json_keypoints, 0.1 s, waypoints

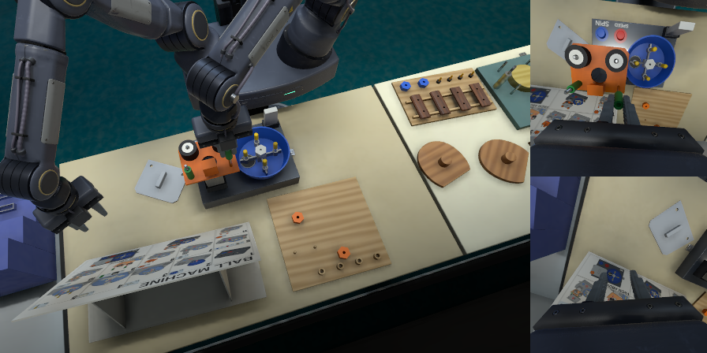R 455 -502 183, 0 0 -100, -49 87 0, 41. L 403 -168 246, 0 0 -100, -2 100 0, 15. Base. Camera 781 -185 913, -40 11 -91, 27 96 0
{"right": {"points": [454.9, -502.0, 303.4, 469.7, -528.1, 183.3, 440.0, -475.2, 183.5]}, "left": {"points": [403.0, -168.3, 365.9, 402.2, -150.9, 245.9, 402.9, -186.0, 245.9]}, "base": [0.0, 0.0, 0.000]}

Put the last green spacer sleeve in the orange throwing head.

{"right": {"points": [454.6, -501.5, 303.4, 469.3, -527.6, 183.3, 439.7, -474.7, 183.5]}, "left": {"points": [403.2, -167.5, 340.1, 402.8, -157.5, 220.1, 402.9, -177.6, 220.1]}, "base": [0.2, 0.6, 0.000]}
